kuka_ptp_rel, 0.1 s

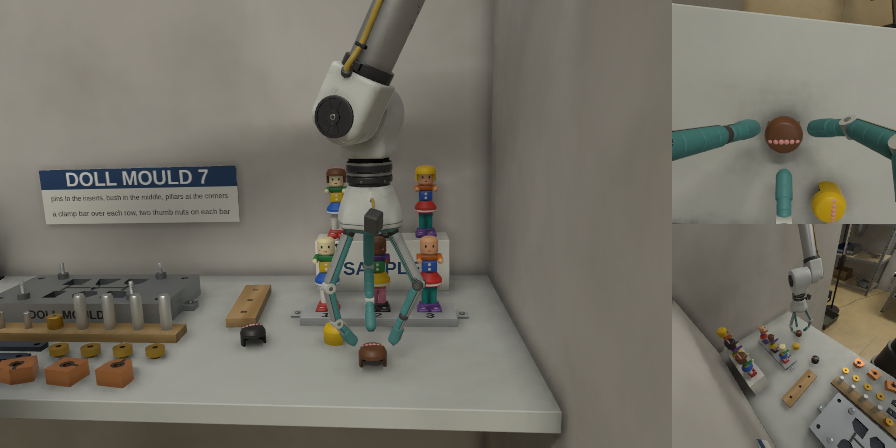R joints 28 103 -101 124 38 -28 5, 151 -526 48, 0 0 -100, 67 74 1, 48, tips 0 -31 199, 26 15 199, -27 15 199. Torso joints 532. Base. Camera -541 -339 344, 96 -20 -20, -21 -98 -3

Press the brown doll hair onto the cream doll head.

PTP_REL {A1 -0.04, A2 -0.85, A3 -0.15, A4 -0.57, A5 -0.47, A6 -0.51, A7 0.61}
GRIP(48.3)
